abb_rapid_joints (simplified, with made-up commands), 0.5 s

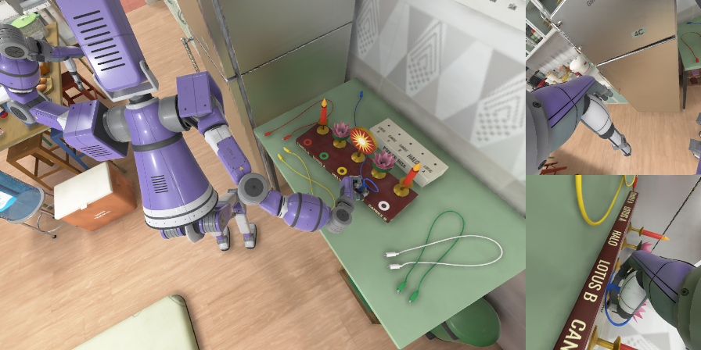R joints -37 17 75 52 -23 67 0, -137 -703 47, 27 -89 -37, 96 28 3, 1, tips 17 34 106, 19 56 108, 7 45 63, -10 43 56. L joints 127 67 -22 130 124 -111 42, 268 219 429, 0 -1 -100, -82 57 0, 96, tips 15 12 123, 21 -106 124, 4 -106 125, -13 -107 122. Torso joints 394. Base. Camera -556 -434 924, 51 11 -85, -8 -98 -17
T_ROB_R: MoveAbsJ [-37.3,17.4,74.6,51.8,-23.3,67.0,-0.4], v10, fine, tool0;
T_ROB_R: g_MoveTo 1.2;
T_ROB_R: Set_thumb [17.0,34.0,106.0];
T_ROB_R: Set_index [18.6,55.8,108.1];
T_ROB_R: Set_middle [6.5,44.6,62.6];
T_ROB_R: Set_ring [-10.1,43.4,55.9];
T_ROB_L: MoveAbsJ [127.0,66.9,-22.4,129.9,123.8,-111.0,42.1], v10, fine, tool0;
T_ROB_L: g_MoveTo 96.0;
T_ROB_L: Set_thumb [15.1,12.1,123.1];
T_ROB_L: Set_index [21.1,-105.7,124.2];
T_ROB_L: Set_middle [4.0,-106.2,125.3];
T_ROB_L: Set_ring [-12.5,-106.9,121.5];
Set_torso [394.3];
Set_base [0.0,0.0,0.0];

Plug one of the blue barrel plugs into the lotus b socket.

T_ROB_R: MoveAbsJ [-38.1,16.7,74.7,53.9,-23.7,65.3,-0.4], v20, fine, tool0;
T_ROB_R: g_MoveTo 0.0;
T_ROB_R: Set_thumb [19.5,47.1,98.8];
T_ROB_R: Set_index [21.7,40.4,98.2];
T_ROB_R: Set_middle [6.6,44.7,62.6];
T_ROB_R: Set_ring [-10.1,43.4,56.0];
T_ROB_L: MoveAbsJ [127.1,66.8,-22.4,129.8,123.8,-111.0,42.2], v10, fine, tool0;
Set_base [0.0,-0.1,0.0];
